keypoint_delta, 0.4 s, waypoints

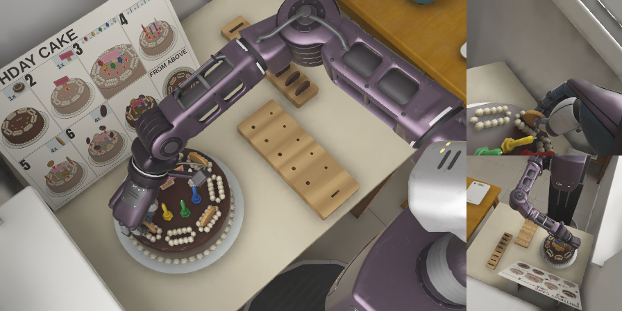R -159 845 238, -1 100 -2, -59 -2 -81, 3, tips 13 31 105, 21 46 105, 6 46 105, -9 35 48, -18 34 44. Base. Camera 991, -1 92 40, 100 1 0

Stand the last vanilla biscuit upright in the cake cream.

R500512500497500497502500504t501509497i499496498m500496498r500500500l500500500 B500500500
